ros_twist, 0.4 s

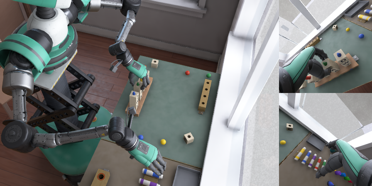R 602 -358 192, 0 -1 -100, 100 0 0, 96, tips 15 -12 123, 21 106 124, 4 106 125, -13 107 122, -28 104 102. L 437 42 119, 0 -1 -100, -100 1 0, 31, tips 15 -22 124, 24 -68 126, 7 -68 126, -10 -43 56, -22 -42 51. Base. Camera 708 -805 1157, -19 60 -78, 95 31 1

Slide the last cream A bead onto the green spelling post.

right_twist: {linear: {x: 0.000, y: 0.000, z: 0.000}, angular: {x: 0.00, y: 0.00, z: 0.00}}
right_gripper: {position: 0.096}
right_thumb: {thumb_x: 0.000, thumb_y: 0.000, thumb_z: 0.000}
right_index: {index_x: 0.000, index_y: 0.000, index_z: 0.000}
right_middle: {middle_x: 0.000, middle_y: 0.000, middle_z: 0.000}
right_ring: {ring_x: 0.000, ring_y: 0.000, ring_z: 0.000}
right_little: {little_x: 0.000, little_y: 0.000, little_z: 0.000}
left_twist: {linear: {x: -0.001, y: -0.001, z: -0.001}, angular: {x: 0.00, y: 0.00, z: 0.02}}
left_gripper: {position: 0.038}
left_thumb: {thumb_x: -0.001, thumb_y: 0.016, thumb_z: 0.002}
left_index: {index_x: 0.000, index_y: -0.016, index_z: 0.001}
left_middle: {middle_x: 0.000, middle_y: -0.016, middle_z: 0.002}
left_ring: {ring_x: 0.000, ring_y: 0.002, ring_z: 0.003}
left_little: {little_x: 0.000, little_y: 0.000, little_z: 0.000}
cmd_vel: {linear: {x: 0.000, y: 0.000}, angular: {z: 0.000}}
